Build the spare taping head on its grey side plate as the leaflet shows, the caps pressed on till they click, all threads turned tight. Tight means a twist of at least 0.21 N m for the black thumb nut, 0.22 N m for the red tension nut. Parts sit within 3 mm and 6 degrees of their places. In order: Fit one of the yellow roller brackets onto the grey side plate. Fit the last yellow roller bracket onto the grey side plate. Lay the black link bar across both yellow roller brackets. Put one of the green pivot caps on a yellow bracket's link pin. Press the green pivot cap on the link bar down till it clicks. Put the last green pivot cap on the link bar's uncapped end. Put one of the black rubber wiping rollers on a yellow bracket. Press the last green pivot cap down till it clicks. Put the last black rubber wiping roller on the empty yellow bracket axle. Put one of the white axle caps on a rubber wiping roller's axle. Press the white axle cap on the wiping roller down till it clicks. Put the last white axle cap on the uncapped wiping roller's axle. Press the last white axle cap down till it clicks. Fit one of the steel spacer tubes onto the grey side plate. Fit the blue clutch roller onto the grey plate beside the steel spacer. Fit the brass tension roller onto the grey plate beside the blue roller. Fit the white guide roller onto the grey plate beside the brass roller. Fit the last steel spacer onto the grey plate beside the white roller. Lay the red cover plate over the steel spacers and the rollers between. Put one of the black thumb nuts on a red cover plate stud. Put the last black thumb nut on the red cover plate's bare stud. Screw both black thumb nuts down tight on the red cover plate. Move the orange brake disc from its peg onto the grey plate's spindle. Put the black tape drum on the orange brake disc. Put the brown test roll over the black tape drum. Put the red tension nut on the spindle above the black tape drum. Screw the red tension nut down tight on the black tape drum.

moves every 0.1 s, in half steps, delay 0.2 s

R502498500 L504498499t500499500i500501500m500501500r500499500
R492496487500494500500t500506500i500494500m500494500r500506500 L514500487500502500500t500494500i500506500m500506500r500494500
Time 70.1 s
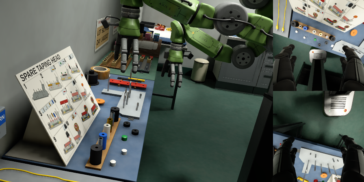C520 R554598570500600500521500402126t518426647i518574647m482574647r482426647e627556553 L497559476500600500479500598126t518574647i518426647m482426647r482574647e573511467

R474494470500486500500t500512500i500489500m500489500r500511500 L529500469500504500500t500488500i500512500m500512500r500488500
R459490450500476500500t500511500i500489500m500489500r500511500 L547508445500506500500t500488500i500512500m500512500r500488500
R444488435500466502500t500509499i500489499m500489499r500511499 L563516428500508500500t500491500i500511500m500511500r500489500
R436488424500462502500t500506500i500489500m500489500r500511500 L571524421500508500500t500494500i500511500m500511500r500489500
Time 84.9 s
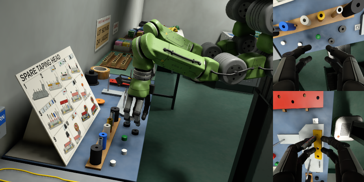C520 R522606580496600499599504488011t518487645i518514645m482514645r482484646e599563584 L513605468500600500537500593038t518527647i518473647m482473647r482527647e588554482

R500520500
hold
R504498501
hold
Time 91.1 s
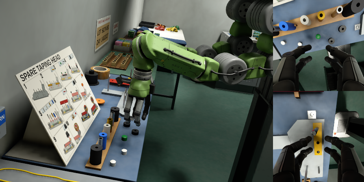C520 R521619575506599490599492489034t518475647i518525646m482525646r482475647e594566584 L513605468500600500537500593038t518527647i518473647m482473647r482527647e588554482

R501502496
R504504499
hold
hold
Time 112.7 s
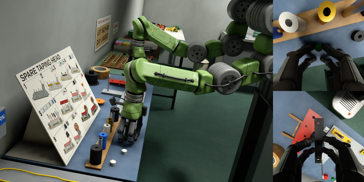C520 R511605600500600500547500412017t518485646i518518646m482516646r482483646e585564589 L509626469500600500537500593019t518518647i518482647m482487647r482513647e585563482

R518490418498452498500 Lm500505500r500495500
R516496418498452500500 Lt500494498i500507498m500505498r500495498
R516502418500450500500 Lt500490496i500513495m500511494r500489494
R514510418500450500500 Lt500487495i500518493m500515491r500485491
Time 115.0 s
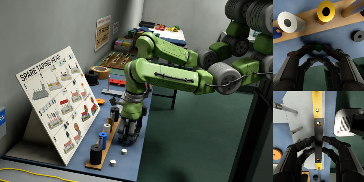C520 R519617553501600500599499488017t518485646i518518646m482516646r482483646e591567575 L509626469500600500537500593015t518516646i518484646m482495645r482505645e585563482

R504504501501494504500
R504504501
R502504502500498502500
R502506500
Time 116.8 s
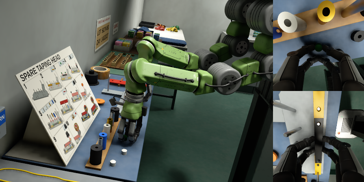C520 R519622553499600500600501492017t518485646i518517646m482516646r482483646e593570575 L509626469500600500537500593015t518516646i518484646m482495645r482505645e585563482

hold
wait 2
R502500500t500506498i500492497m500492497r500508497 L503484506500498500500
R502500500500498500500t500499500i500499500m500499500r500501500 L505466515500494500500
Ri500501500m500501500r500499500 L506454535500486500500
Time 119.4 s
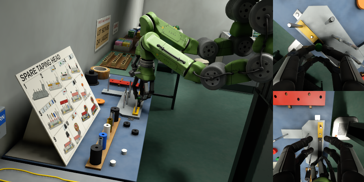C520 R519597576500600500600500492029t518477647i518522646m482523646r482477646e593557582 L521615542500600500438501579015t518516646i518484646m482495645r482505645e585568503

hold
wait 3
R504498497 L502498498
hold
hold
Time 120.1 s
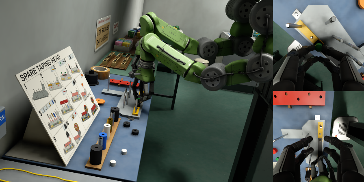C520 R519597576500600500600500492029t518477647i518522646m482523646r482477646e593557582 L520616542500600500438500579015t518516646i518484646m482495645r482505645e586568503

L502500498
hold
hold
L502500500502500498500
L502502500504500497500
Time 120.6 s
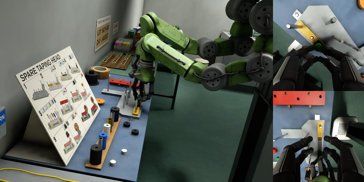C520 R519597576500600500600500492029t518477647i518522646m482523646r482477646e593557582 L520616541500600500438500579015t518516646i518484646m482495645r482505645e586568503

L502504500504500497500
L502504500
L502506500
L502508500
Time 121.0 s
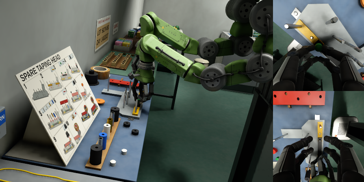C520 R519597576500600500600500492029t518477647i518522646m482523646r482477646e593557582 L520616541502600502438500579015t518516646i518484646m482495645r482505645e585569503

L502508500
L502506500
L502504500
hold
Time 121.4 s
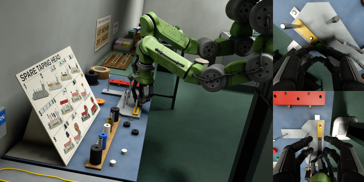C520 R519597576500600500600500492029t518477647i518522646m482523646r482477646e593557582 L520618541502600502438500579015t518516646i518484646m482495645r482505645e585569502

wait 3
L502500498500498500500t500494498i500509497m500507497r500493497
Lt500501500i500501500m500501500r500499500
Li500499500m500499500r500501500
L502498500t500501500i500498500m500499500r500501500
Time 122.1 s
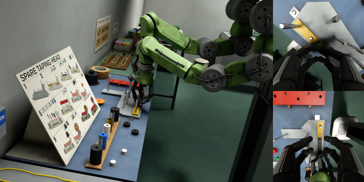C520 R519597576500600500600500492029t518477647i518522646m482523646r482477646e593557582 L520619541502600502438500578016t518516646i518484646m482494645r482505645e585570502

L502486500t500501500i500498500m500498500r500502500
L502476500t500502500i500497500m500497500r500503500
L502476500498502502500t500507500i500493500m500488500r500512500
L502482500495502505500t500506500i500494500m500487500r500513500
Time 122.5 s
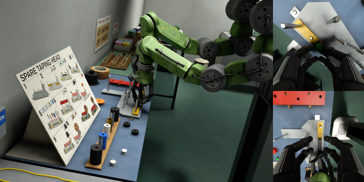C520 R519597576500600500600500492029t518477647i518522646m482523646r482477646e593557582 L520618541502600502438500578020t518518647i518482646m482493646r482507646e585569502

L504490499496500503500t500503500i500497500r500512500
L502496502t500499500m500494501
Li500501500
Lm500498500
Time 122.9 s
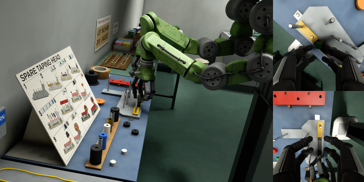C520 R519597576500600500600500492029t518477647i518522646m482523646r482477646e593557582 L521614541500600500438500579032t518524647i518476646m482481646r482519646e586568503

Lm500499500
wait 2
L502500498t500495500i500505500m500505500r500496500
L502502498500498500500
Lt500495500m500505500
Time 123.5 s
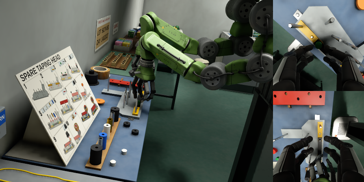C520 R519597576500600500600500492029t518477647i518522646m482523646r482477646e593557582 L520614542500600500438500579029t518522647i518477646m482478647r482522646e585568503

Lt500495500i500505500m500505500r500496500
Lt500495500i500505500m500505500r500496500
Lt500495500m500505500
Lt500495500i500505500m500505500r500496500
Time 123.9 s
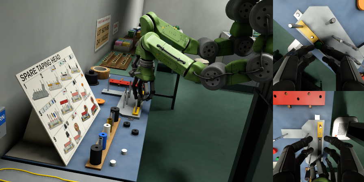C520 R519597576500600500600500492029t518477647i518522646m482523646r482477646e593557582 L520614541500600500437500578018t518516647i518482646m482483647r482518646e585568503

L502500500t500495500i500505500m500505500r500496500
L502506500t500495500i500505500m500505500
L502510500500502500500t500495500i500505500m500505500r500496500
L502514500t500496500i500505500m500505500r500496501
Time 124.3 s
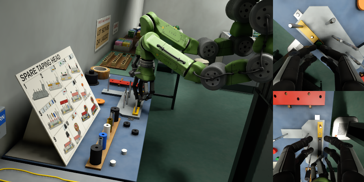C520 R519597576500600500600500492029t518477647i518522646m482523646r482477646e593557582 L520614541500600500437500578006t518510647i518488647m482489647r482514646e585568503

L504522499t500501500i500501500m500504500
L504528497t500501500r500496501
L504532497r500494500
L504536497t500493498i500510497m500509496r500491496
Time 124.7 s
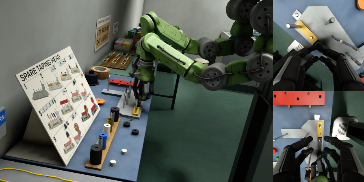C520 R520597576500600500600500492029t518477647i518522646m482523646r482477646e593557582 L520615542499600500438499578002t518507647i518489647m482494647r482510647e585568503

L504538497t500493498
hold
hold
L505520495501500494500t500495498
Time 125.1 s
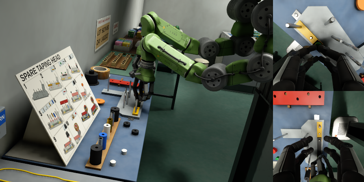C520 R520597576500600500600500492029t518477647i518522646m482523646r482477646e593557582 L520616542498600500438499578003t518506646i518487646m482495647r482507647e585569503

L505500495t500502499i500505499m500500498r500500498
L505484495t500513500i500492500m500486500r500512500
L505464491502498498500t500521500i500482500m500476500r500520500
L505448471502490500500t500521501i500481501m500477501r500520501
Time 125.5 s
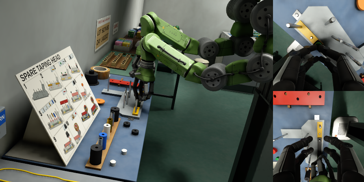C520 R519597576500600500600500492029t518477647i518522646m482523646r482477646e593557582 L520615542499600499438500578002t518507646i518489646m482496646r482508646e585569503

L505444446500482500500
L505456426500476500500
L503468412500470498500t500501500
L502482404500468498500
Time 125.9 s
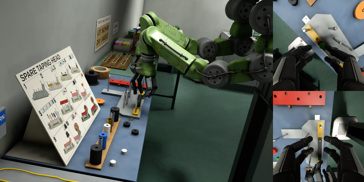C520 R519597576500600499600500492029t518477647i518522646m482523646r482477646e593557582 L520606535500600500432500574040t518529647i518473646m482473647r482527647e586565501

L499490403498466498500
Re498502500 L501494402498466500500e520484472
L503498404498466500500
L505506402498466500500
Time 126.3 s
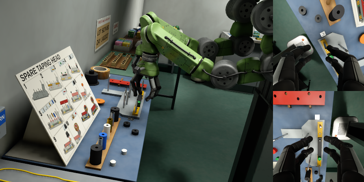C520 R519597576500600500600500492029t518477647i518522646m482523646r482477646e593557582 L520601515500600501417500556043t518530647i518471646m482471647r482530647e591563494

L504512406498468498500
L501514427498474498500
L501516449498482500500
L501510473
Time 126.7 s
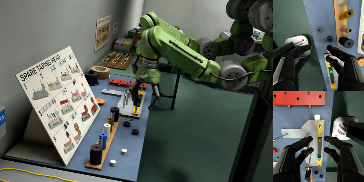C520 R519597576500600500600500492029t518477647i518522646m482523646r482477646e593557582 L521602494500600501406500533043t518530647i518471646m482471647r482530647e594562488

L503504491500498500500
hold
L502498502
hold
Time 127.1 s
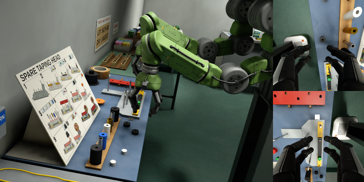C520 R519597576500600500600500492029t518477647i518522646m482523646r482477646e593557582 L520605487500600500403500525043t518530647i518471646m482471647r482530647e595563487

hold
hold
L501498504
hold
hold
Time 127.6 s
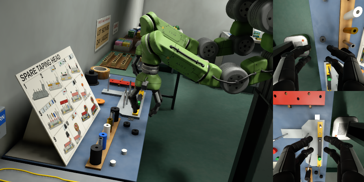C520 R519597576500600500600500492029t518477647i518522646m482523646r482477646e593557582 L520605487500600500403500525043t518530647i518471646m482471647r482530647e594563487

hold
B503502500
L502500500 B512509500
B524519500
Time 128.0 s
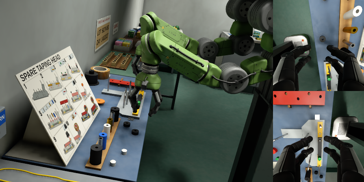C520 R519597576500600500600500492029t518477647i518522646m482523646r482477646e593557582 L520605488500600500403500525043t518530647i518471646m482471647r482530647e594563487

B535527500
B541532501
R488504492 B544534501
B541531500
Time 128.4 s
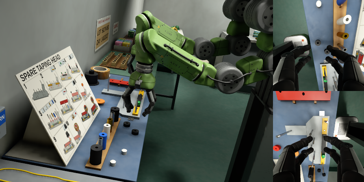C520 R511596571499600499600501491029t518477647i518522646m482523646r482477646e583557576 L512604483500600500403500525043t518530647i518471646m482471647r482530647e584563481

B533525500
B522517500
hold
hold
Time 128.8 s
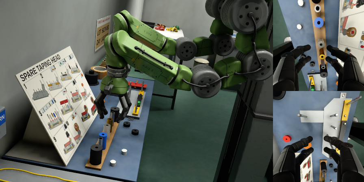C520 R490598558501600500600499492029t518477647i518522646m482523646r482477646e564557565 L491606470501600501403501525043t518530647i518471646m482471647r482530647e566563470

hold
hold
hold
hold
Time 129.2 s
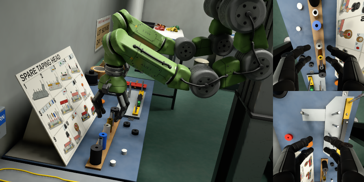C520 R489597557500600499600500492029t518477647i518522646m482523646r482477646e562557564 L490604469500600500403500525043t518530647i518471646m482471647r482530647e564563468

hold
L504498499
hold
hold
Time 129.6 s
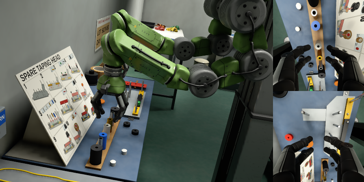C520 R487597557501600500600499492029t518477647i518522646m482523646r482477646e561557564 L488605469501600500403500525043t518530647i518471646m482471647r482530647e563563468

R487500496t500498500i500503500m500503500r500497500
R466506490t500497500e464490494
R446518481500502500500i500503500e454488490
R432530473e439500488 Le498498500
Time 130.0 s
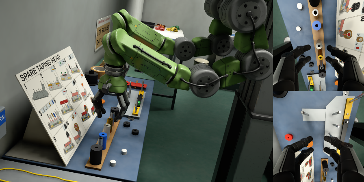C520 R488597557500600500600500492029t518477647i518522646m482523646r482477646e560557563 L490604469500600500403500525043t518530647i518471646m482471647r482530647e563563468

R426538472500502502500r500499500
R422540473
R422542473498502502500
R424546473498502502500
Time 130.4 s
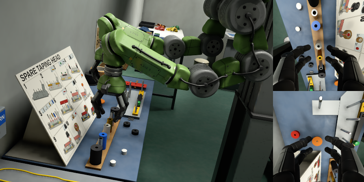C520 R473603552501600500600499491035t518474647i518526646m482526646r482474646e547556561 L489605469500600500403500525043t518530647i518471646m482471647r482530647e563563468

R428548474
R435546477501502504500
R452538482
R470528489499502504500
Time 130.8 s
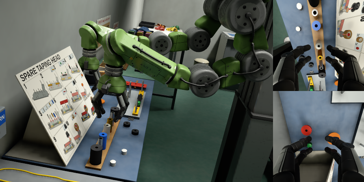C520 R456614546502600500599498490036t518474647i518526646m482526646r482474646e531553557 L489605469500600500403500525043t518530647i518471646m482471647r482530647e564563468

R489516494
R500504500
hold
hold
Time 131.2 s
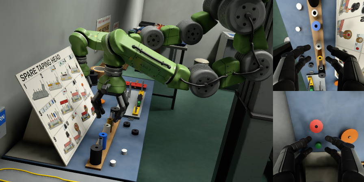C520 R448620543501600500599499488036t518474647i518526646m482526646r482474646e523548555 L489605469500600500403500525043t518530647i518471646m482471647r482530647e564563468

hold
hold
hold
R502506502t500505500i500495500m500495500r500505500
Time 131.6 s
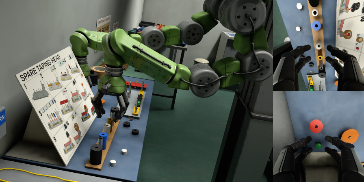C520 R448620543500600500599500488036t518474647i518526646m482526646r482474646e524549555 L489605469500600500403500525043t518530647i518471646m482471647r482530647e563563468

R502516502
R502520502t500505500
R502518502t500505500i500495500m500495500r500505500
R502512502t500505500i500495500m500495500r500505500
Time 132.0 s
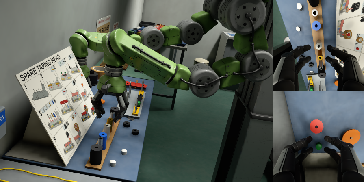C520 R448621543500600500599500488031t518477647i518524646m482524646r482476646e523549555 L489605469500600500403500525043t518530647i518471646m482471647r482530647e563563468

R502508502t500505500r500505500
Rt500505500i500495500m500495500r500505500
Rt500505500i500495500m500495500r500505500
Rt500505500i500495500m500501500r500499500
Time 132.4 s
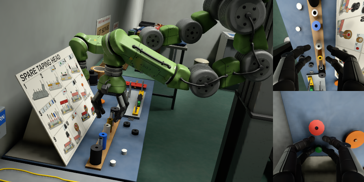C520 R447626543500600500599500488018t518484647i518518646m482518647r482482647e523549555 L489605469500600500403500525043t518530647i518471646m482471647r482530647e564563468

R504500501t500505500i500495500m500501500r500499500
Rt500505500i500495500
Rt500505500i500495500
Rt500505500i500495500
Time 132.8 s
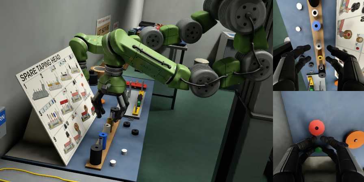C520 R447626543500600500599500488007t518490647i518512647m482518647r482482647e523549555 L489605469500600500403500525043t518530647i518471646m482471647r482530647e564563468

Ri500495500
Rt500502498i500496498m500495498r500505498
Rt500506496i500490495m500488496r500512496
Rt500510494i500485492m500483493r500517493
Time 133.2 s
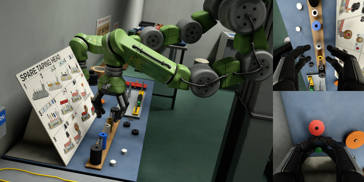C520 R447626543500600500599500488000t518494647i518508647m482518647r482482647e523549555 L489605469500600500403500525043t518530647i518471646m482471647r482530647e563563468

Ri500485492m500483493r500517493
R504494501
R504480501i500486493
R509466503500504500500r500516494
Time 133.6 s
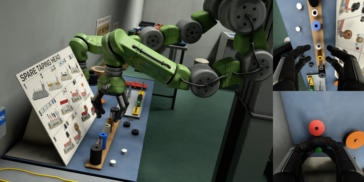C520 R447626543500600500599500488000t518495645i518506646m482516646r482484646e523549555 L489605469500600500403500525043t518530647i518471646m482471647r482530647e563563468

R532456507500522500500
R555452511500540500500t500507497i500490495m500488496r500512496
R573456514500550498500t500501499i500498499m500496499r500504499
R580458514500556498500t500500499i500499499
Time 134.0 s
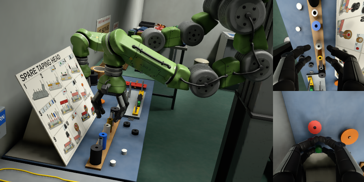C520 R450619544500600500598500481000t518495645i518506646m482516646r482484646e527552556 L489605469500600500403500525043t518530647i518471646m482471647r482530647e564563468

R582464514500558498500
R582468514500558498500
R580472514501558496500
R580474514501560496500
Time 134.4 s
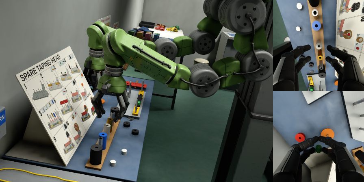C520 R466610546499600499583501444000t518494645i518507646m482516646r482483646e542561558 L489605469500600500403500525043t518530647i518471646m482471647r482530647e563563468

R580476514500560498500
R578480515500556498500e561504512
R565490513500546498500t500502499i500497499
R548500510500534498500t500502500
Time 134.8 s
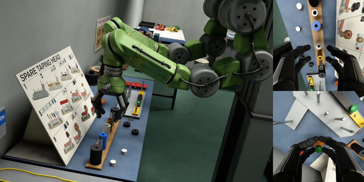C520 R483605549499600499551500414000t518494645i518507645m482516646r482483646e557565561 L489605469500600500403500525043t518530647i518471646m482471647r482530647e563563468

R525504506501520496500
R508500501
Re504484501
R502500500500500500500t500503499i500496499
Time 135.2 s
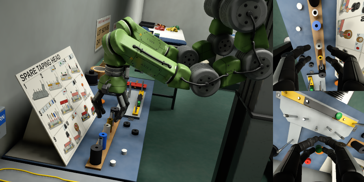C520 R493603551499600499527500404000t518494646i518507646m482516646r482483646e566566562 L489605469500600500403500525043t518530647i518471646m482471647r482530647e563563468

hold
hold
hold
hold
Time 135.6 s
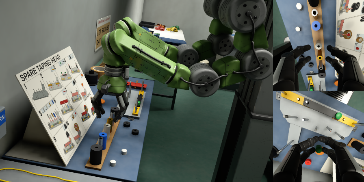C520 R493604551500600500527500404000t518494646i518507646m482516646r482483646e566565562 L489605469500600500403500525043t518530647i518471646m482471647r482530647e563563468

B494495500
B483487500
B471477500
B462470500
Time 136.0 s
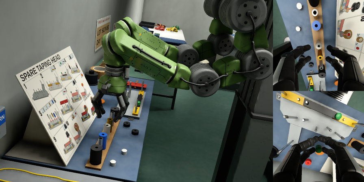C520 R494604551500600500527500404000t518494646i518507646m482516646r482483646e567565563 L489605469501600501403500525043t518530647i518471646m482471647r482530647e564563469

B457466500
B458467500
B463472500
B473479500
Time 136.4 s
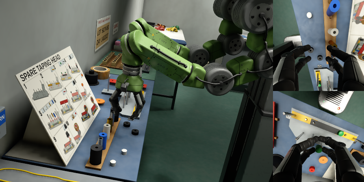C520 R511603562500600500527500404000t518494646i518507646m482516646r482483646e584565573 L507604479500600500403500525043t518530647i518471646m482471647r482530647e582562479

Rt500502499i500497498 B486489500
hold
hold
Ri500497499
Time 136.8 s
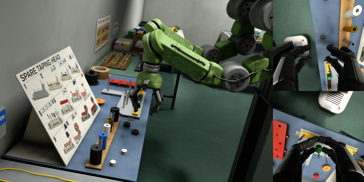C520 R526603571499600499527500404000t518494646i518507646m482516646r482483646e597565581 L521604488500600500403500525043t518530647i518471646m482471647r482530647e594563487

R502498502
hold
hold
hold
